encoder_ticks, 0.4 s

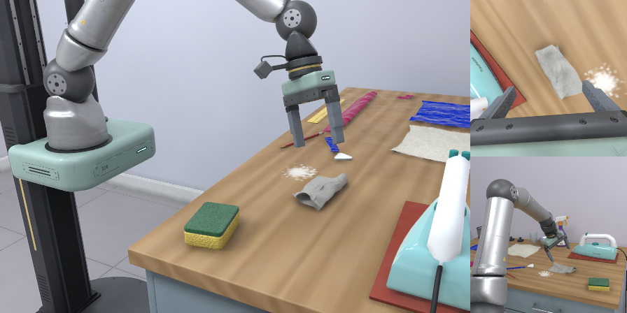R joints -17 33 -15 91 -7 42 -46, 658 28 109, 29 -19 -94, -79 51 -34, 110. Torso joints 432. Camera 898 -727 379, -45 82 -36, 88 48 -2
1849,2425,1882,3079,1969,2521,1524,110,432

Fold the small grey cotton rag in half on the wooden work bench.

1828,2463,1882,3063,1971,2515,1559,81,432
